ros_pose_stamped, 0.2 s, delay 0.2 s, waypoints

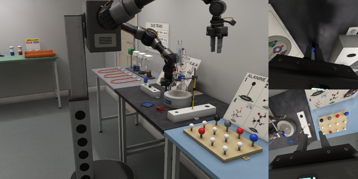R 593 -375 411, 5 1 -100, 11 -99 -1, 39. L 548 159 23, 9 37 -93, -98 21 -1, 11. Base. Camera -140 -1505 601, 24 92 -30, 97 -25 -1
right_pose: {position: {x: 0.5926, y: -0.3749, z: 0.4108}, orientation: {x: -0.998, y: -0.057, z: -0.027, w: 0.004}}
right_gripper: {position: 0.0387}
left_pose: {position: {x: 0.5478, y: 0.1588, z: 0.0226}, orientation: {x: -0.615, y: 0.765, z: 0.117, w: 0.151}}
left_gripper: {position: 0.0107}
base: {forward: 0.0000, left: 0.0000, turn_left: 0.000}

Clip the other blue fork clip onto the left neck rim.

right_pose: {position: {x: 0.5922, y: -0.3748, z: 0.4108}, orientation: {x: -0.998, y: -0.057, z: -0.027, w: 0.004}}
left_pose: {position: {x: 0.5404, y: 0.1489, z: 0.0648}, orientation: {x: -0.572, y: 0.800, z: 0.107, w: 0.145}}
left_gripper: {position: 0.0000}
base: {forward: -0.0001, left: 0.0000, turn_left: 0.000}
